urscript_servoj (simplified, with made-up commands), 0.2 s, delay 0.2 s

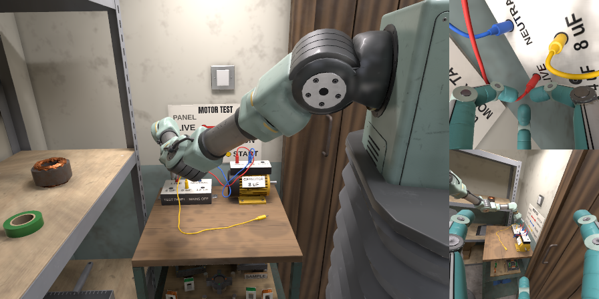R joints 44 36 -1 107 -91 99 -135, 449 -156 519, 3 100 -9, 95 -6 -29, 142, tips 0 -82 147, 71 41 147, -71 41 147. L joints 24 47 12 54 67 -73 2, 516 692 98, 52 14 -84, -80 -25 -54, 18, tips 0 17 132, 15 -9 132, -14 -8 133. Torso joints 492. Base. Camera -415 251 558, 91 24 -35, 25 -97 -2
right: servoj([0.7646, 0.6243, -0.0240, 1.8749, -1.5800, 1.7269, -2.3615])
right: rq_move(0)
right: set_thumb([0.000, -0.082, 0.147])
right: set_index([0.071, 0.041, 0.147])
right: set_middle([-0.071, 0.041, 0.147])
left: servoj([0.4140, 0.8269, 0.2067, 0.9344, 1.1649, -1.2763, 0.0302])
left: rq_move(222)
left: set_thumb([0.000, 0.017, 0.132])
left: set_index([0.015, -0.009, 0.132])
left: set_middle([-0.014, -0.008, 0.133])
set_torso([0.492])
set_base([0.000, 0.000, 0.0000])

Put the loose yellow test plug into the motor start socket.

right: servoj([0.7641, 0.6242, -0.0234, 1.8759, -1.5799, 1.7268, -2.3609])
left: servoj([0.3127, 0.8483, 0.2477, 1.0801, 1.2024, -1.3395, 0.1285])
left: rq_move(232)
left: set_thumb([0.000, 0.014, 0.131])
left: set_index([0.012, -0.007, 0.130])
left: set_middle([-0.011, -0.007, 0.130])
set_base([0.000, 0.000, 0.0001])
